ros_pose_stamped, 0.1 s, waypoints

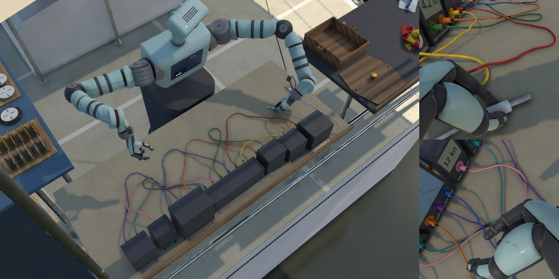R 443 -419 220, 56 66 -50, 18 -68 -71, 18, tips 13 18 105, 13 61 105, 5 36 62. L 495 273 11, -51 -29 -81, -49 87 0, 3, tips 14 -27 104, 14 -49 105, 6 -37 57. Base. Camera 1293 -690 1628, -45 31 -84, 61 80 -3
right_pose: {position: {x: 0.4431, y: -0.4185, z: 0.2200}, orientation: {x: -0.864, y: 0.037, z: -0.307, w: 0.397}}
right_gripper: {position: 0.0180}
right_thumb: {thumb_x: 0.0126, thumb_y: 0.0182, thumb_z: 0.1048}
right_index: {index_x: 0.0128, index_y: 0.0612, index_z: 0.1051}
right_middle: {middle_x: 0.0054, middle_y: 0.0365, middle_z: 0.0624}
left_pose: {position: {x: 0.4950, y: 0.2734, z: 0.0113}, orientation: {x: 0.239, y: -0.921, z: 0.078, w: 0.298}}
left_gripper: {position: 0.0027}
left_thumb: {thumb_x: 0.0137, thumb_y: -0.0274, thumb_z: 0.1040}
left_index: {index_x: 0.0135, index_y: -0.0487, index_z: 0.1052}
left_middle: {middle_x: 0.0057, middle_y: -0.0367, middle_z: 0.0569}
base: {forward: 0.0000, left: 0.0000, turn_left: 0.000}

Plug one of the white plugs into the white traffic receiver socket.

right_pose: {position: {x: 0.4433, y: -0.4184, z: 0.2200}, orientation: {x: -0.864, y: 0.039, z: -0.305, w: 0.398}}
right_gripper: {position: 0.0188}
right_thumb: {thumb_x: 0.0125, thumb_y: 0.0179, thumb_z: 0.1048}
right_index: {index_x: 0.0125, index_y: 0.0612, index_z: 0.1052}
right_middle: {middle_x: 0.0054, middle_y: 0.0367, middle_z: 0.0617}
left_pose: {position: {x: 0.4950, y: 0.2748, z: 0.0188}, orientation: {x: 0.240, y: -0.921, z: 0.078, w: 0.298}}
left_gripper: {position: 0.0000}
left_thumb: {thumb_x: 0.0133, thumb_y: -0.0373, thumb_z: 0.1008}
left_index: {index_x: 0.0150, index_y: -0.0384, index_z: 0.1014}
left_middle: {middle_x: 0.0057, middle_y: -0.0367, middle_z: 0.0542}
base: {forward: 0.0000, left: -0.0002, turn_left: 0.000}
